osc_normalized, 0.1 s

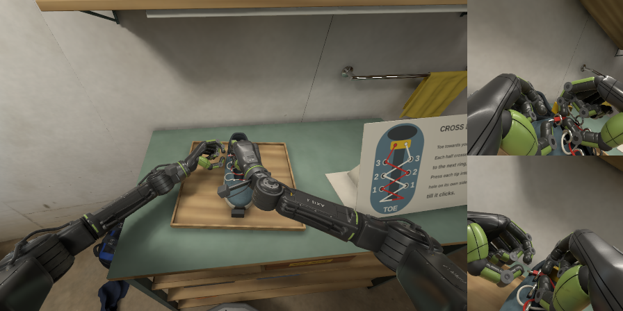R 569 12 112, 65 30 -70, 70 13 70, 0, tips 17 37 107, 19 53 108, 7 46 63, -10 44 55, -22 42 50. L 568 37 107, 13 -95 -29, -89 2 -46, 2, tips 17 -34 107, 18 -60 108, 6 -43 74, -10 -40 66, -22 -39 60. Base. Camera 104 2 575, 71 1 -71, 2 -100 0

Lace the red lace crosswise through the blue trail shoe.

[0.000, 0.000, 0.000, 0.000, 0.000, 0.000, 1.00, 0.003, 0.016, -0.012, 0.003, -0.013, -0.012, 0.000, 0.000, 0.000, 0.000, 0.000, 0.000, 0.000, 0.000, 0.000, 0.000, -0.005, 0.002, 0.007, 0.001, 0.007, 0.96, 0.000, 0.000, 0.000, 0.000, 0.000, 0.000, 0.000, 0.000, 0.000, 0.000, 0.000, 0.000, 0.000, 0.000, 0.000, 0.000, 0.000, 0.000]
